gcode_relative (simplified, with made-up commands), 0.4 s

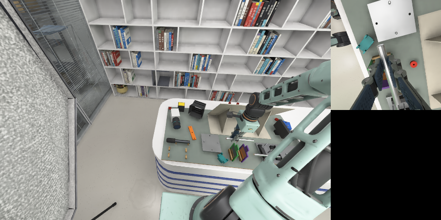R 421 -202 169, 0 0 -100, 100 0 0, 13. Base. Camera 0 143 787, 69 7 -72, 11 -99 0

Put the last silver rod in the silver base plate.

G91 G1 X17.9 Y-92.4 Z-2.2 A0.0 B0.0 C0.0 S0.0
